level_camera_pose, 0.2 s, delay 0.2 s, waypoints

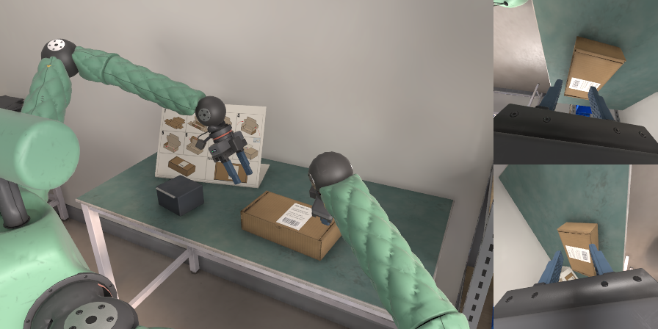R 185 570 852, 15 81 56, -46 56 -69, 50. L -35 580 1067, 40 88 -25, 57 -3 82, 50. Camera 770, -2 45 89, 100 4 0
R546643463515581556454556431050 L491645517540588475557497582050

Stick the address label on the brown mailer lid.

hold
